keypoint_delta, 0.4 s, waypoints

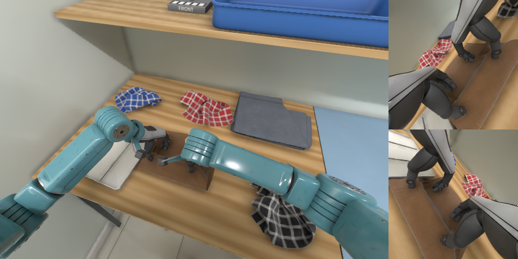R -10 511 303, -3 99 -10, -1 10 100, 47, tips 16 16 124, 21 78 125, 4 78 125. L -127 512 342, -4 99 -10, -59 -10 -80, 48, tips 15 -15 125, 21 -78 125, 4 -78 125. Base. Head 9 49. Camera 1323, 0 75 66, 100 0 0

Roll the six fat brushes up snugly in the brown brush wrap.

R502502506500500496500500505t500500500i500500500m500500500 L502503506502500503497499496t500500500i500500500m500500500 B500500500
